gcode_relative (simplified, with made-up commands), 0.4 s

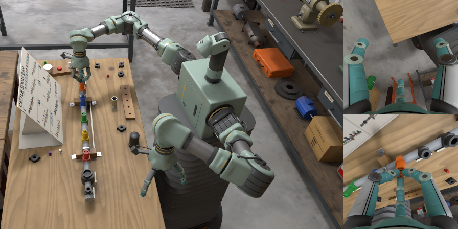R 469 -482 1005, 0 0 -100, -93 -37 0, 7, tips 0 -11 146, 10 6 146, -10 5 146. L 380 326 1215, 0 0 -100, 0 -100 0, 142, tips 0 82 147, 71 -41 147, -71 -41 147. Base. Camera 709 892 2154, -36 -61 -70, -91 39 13

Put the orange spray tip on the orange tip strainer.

T1 G91 G1 X-0.3 Y0.5 Z-6.6 A0.0 B0.0 C0.0 S0.0
